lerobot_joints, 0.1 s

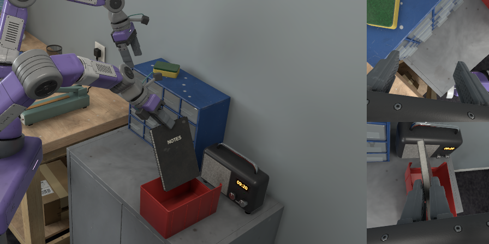R joints -31 47 12 86 103 -40 37, 571 151 1215, 69 15 -71, 61 -65 46, 13. L joints 34 2 6 93 -11 56 142, 417 446 1293, 36 4 -93, -17 -98 -11, 84. Torso joints 368. Camera 596 -1124 2013, 1 85 -53, 99 4 10
{"right_j1.pos": -31.3, "right_j2.pos": 47.1, "right_j3.pos": 12.3, "right_j4.pos": 86.4, "right_j5.pos": 102.9, "right_j6.pos": -40.0, "right_j7.pos": 37.0, "right_grip.pos": 13, "left_j1.pos": 33.7, "left_j2.pos": 2.0, "left_j3.pos": 6.5, "left_j4.pos": 93.1, "left_j5.pos": -11.0, "left_j6.pos": 56.3, "left_j7.pos": 141.8, "left_grip.pos": 89, "t1.pos": 367.7}

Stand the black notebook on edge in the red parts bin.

{"right_j1.pos": -27.4, "right_j2.pos": 49.1, "right_j3.pos": 13.1, "right_j4.pos": 87.1, "right_j5.pos": 104.1, "right_j6.pos": -35.4, "right_j7.pos": 37.4, "right_grip.pos": 0, "left_j1.pos": 33.7, "left_j2.pos": 1.9, "left_j3.pos": 6.5, "left_j4.pos": 93.1, "left_j5.pos": -11.0, "left_j6.pos": 56.3, "left_j7.pos": 141.8, "left_grip.pos": 89, "t1.pos": 367.7}
